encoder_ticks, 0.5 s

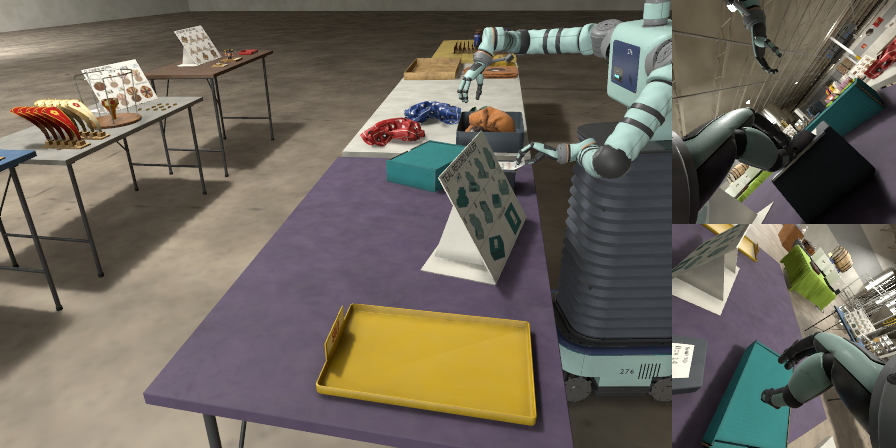R joints 74 56 -55 106 92 -80 53, 524 -112 281, 1 -1 -100, 81 58 0, 41, tips 13 12 105, 18 66 105, 4 66 105. L joints 41 28 -94 114 -18 -110 134, 376 7 88, 74 -15 -66, -64 13 -75, 0, tips 13 -36 103, 18 -43 105, 2 -44 105. Torso joints 283. Base. Camera 835 1721 698, 9 -90 -43, -100 -7 -6
2887,2688,1427,3256,3092,1143,2646,41,13,12,105,18,66,105,4,66,105,2516,2368,981,3342,1843,801,3572,0,13,-36,103,18,-43,105,2,-44,105,283,0,0,2048

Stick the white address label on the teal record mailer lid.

2854,2697,1429,3238,3068,1170,2621,41,13,12,105,18,66,105,3,66,105,2558,2379,1024,3387,1906,803,3528,0,18,-67,83,15,-17,89,5,-31,97,283,0,0,2048
